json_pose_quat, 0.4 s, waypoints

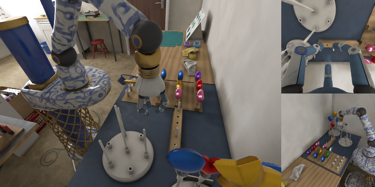R 527 -193 235, 1 1 -100, 50 87 2, 27, tips 0 -22 147, 19 11 146, -19 11 147. Base. Camera 601 -533 600, -23 73 -64, 97 24 -7
{"arm": {"position": [0.527, -0.193, 0.235], "rotation": [0.004, 0.256, 0.967, 0.008], "gripper": 0.027, "thumb": [0.000, -0.022, 0.147], "index": [0.019, 0.011, 0.146], "middle": [-0.019, 0.011, 0.147]}, "base": [0.000, 0.000, 0.000]}

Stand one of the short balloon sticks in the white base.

{"arm": {"position": [0.629, -0.237, 0.118], "rotation": [0.004, 0.256, 0.967, 0.000], "gripper": 0.028, "thumb": [0.000, -0.021, 0.147], "index": [0.019, 0.011, 0.147]}}
